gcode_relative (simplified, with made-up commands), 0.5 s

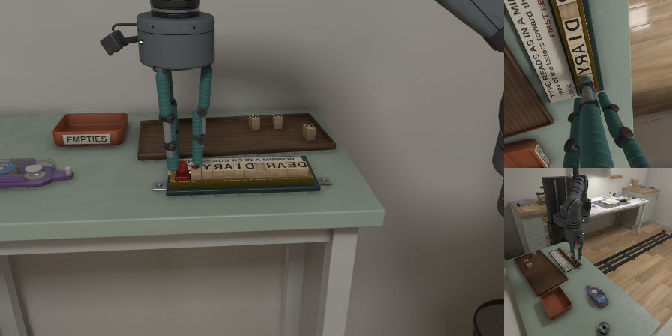R 542 -241 52, 1 0 -100, -48 88 0, 32. Camera 516 408 342, -11 -89 -43, -99 11 2

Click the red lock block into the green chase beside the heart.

G91 G1 X-18.1 Y-41.3 Z76.0 A-0.1 B0.0 C0.5 S44.2
